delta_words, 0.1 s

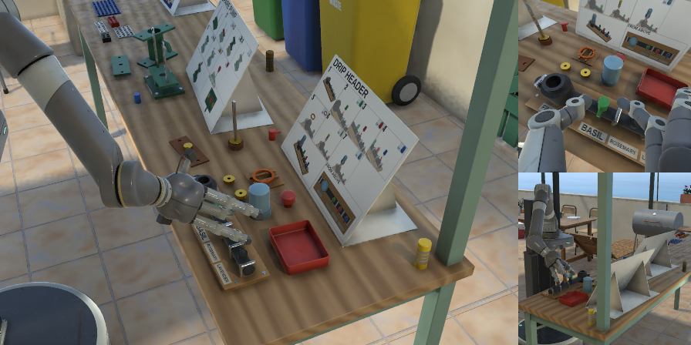R -108 855 1010, 57 63 53, 70 -5 -71, 44, tips 0 -35 176, 30 121 160, 0 32 178, -30 122 160. Base. Camera 942, -1 60 80, 100 1 0

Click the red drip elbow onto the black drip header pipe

R up 6 open 1t500500500i500505495m500500500r500504496 B500500500
